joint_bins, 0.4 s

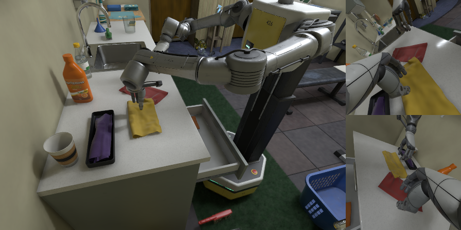R joints 38 59 -41 131 53 -67 30, 574 -177 1032, 4 3 -100, 76 65 5, 33, tips 15 26 134, 24 75 135, 6 75 135, -11 76 131. L joints 80 38 -77 70 120 -58 -55, 727 69 1001, -1 -2 -100, 2 100 -2, 34, tips 14 -25 134, 24 -75 135, 6 -76 135, -12 -76 131. Torso joints 792. Base. Camera 781 729 1505, -23 -72 -66, -96 28 3

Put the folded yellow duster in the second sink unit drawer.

129 127 127 127 128 127 128 81 128 128 128 128 128 128 128 128 128 128 128 128 123 124 129 122 126 129 123 83 128 128 128 128 128 128 128 128 128 128 128 128 128 128 128 128
